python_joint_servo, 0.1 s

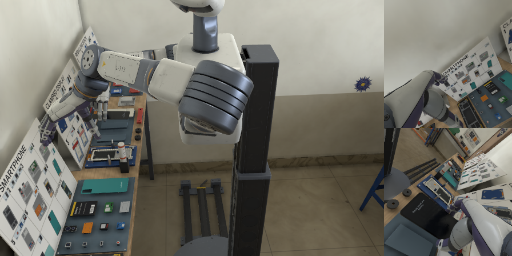R joints 23 64 -26 95 103 -77 -82, 468 -344 100, 13 4 -99, -4 100 3, 66, tips 15 5 124, 24 85 126, 6 86 125, -10 40 58, -21 40 53. L joints 8 125 19 138 102 -59 59, 390 260 400, 0 0 -100, -100 0 0, 96, tips 15 12 123, 21 -106 124, 4 -106 125, -13 -107 122, -28 -104 102. Torso joints 752. Base. Camera 104 1003 902, -1 -84 -55, -100 2 -2
right.servo_j([0.410, 1.116, -0.462, 1.663, 1.800, -1.336, -1.439])
right.gripper.move(0.066)
right.move_thumb(0.015, 0.005, 0.124)
right.move_index(0.024, 0.085, 0.126)
right.move_middle(0.006, 0.086, 0.125)
right.move_ring(-0.010, 0.040, 0.058)
right.move_little(-0.021, 0.040, 0.053)
left.servo_j([0.142, 2.175, 0.332, 2.401, 1.773, -1.028, 1.026])
left.gripper.move(0.096)
left.move_thumb(0.015, 0.012, 0.123)
left.move_index(0.021, -0.106, 0.124)
left.move_middle(0.004, -0.106, 0.125)
left.move_ring(-0.013, -0.107, 0.122)
left.move_little(-0.028, -0.104, 0.102)
torso.move(0.752)
base.move(0.000, 0.000, 0.000)

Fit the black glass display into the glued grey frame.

right.servo_j([0.418, 1.081, -0.515, 1.801, 1.733, -1.250, -1.299])
right.gripper.move(0.051)
right.move_thumb(0.015, 0.019, 0.124)
right.move_index(0.023, 0.078, 0.126)
right.move_middle(0.006, 0.078, 0.124)
right.move_ring(-0.010, 0.041, 0.057)
right.move_little(-0.021, 0.041, 0.052)
left.servo_j([0.143, 2.175, 0.333, 2.401, 1.775, -1.028, 1.026])
base.move(0.000, 0.000, -0.001)
